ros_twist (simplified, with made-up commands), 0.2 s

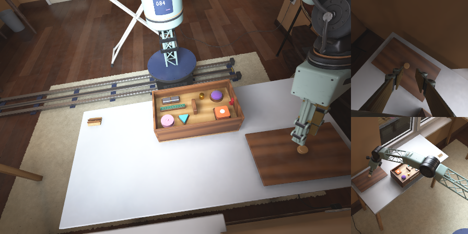R 1171 351 868, 28 13 -95, 44 -90 0, 45. Camera 1353 -27 1363, -54 -2 -84, 13 99 -10

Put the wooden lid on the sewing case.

twist: {linear: {x: 0.062, y: 0.089, z: -0.090}, angular: {x: 0.08, y: -0.13, z: 0.14}}
gripper: {position: 0.045}
